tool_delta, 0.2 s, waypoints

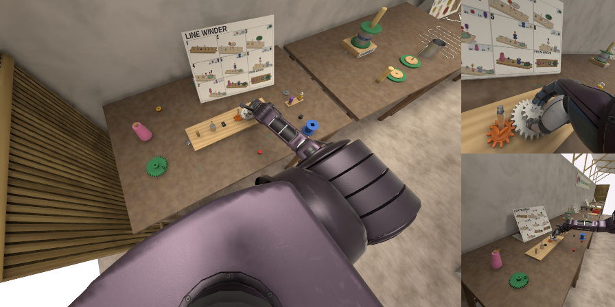R 87 624 502, -38 90 22, 44 -4 90, 28, tips 12 18 105, 20 57 105, 5 59 105, -9 36 47, -18 35 42. Base. Head -30 66. Camera 669, 0 91 41, 100 0 0

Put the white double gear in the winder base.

R500500501500500500485t502520494i499493498m500489496r500500500l501499501 B500500500
